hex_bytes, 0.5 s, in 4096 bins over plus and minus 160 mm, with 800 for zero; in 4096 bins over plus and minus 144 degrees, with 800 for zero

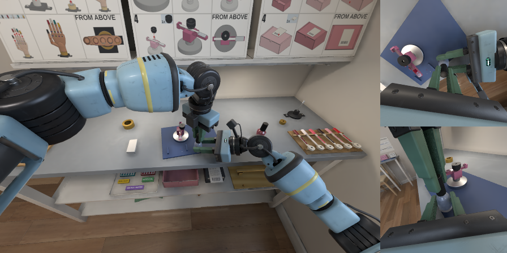R 30 396 318, -92 30 24, 25 -1 97, 31. L 30 344 318, 0 100 0, 71 0 -71, 16. Base. Head -1 43. Camera 1208, 0 68 73, 100 0 0

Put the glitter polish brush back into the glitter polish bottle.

800800800800800800D0A7F3807805801801B41ED8800800800800800
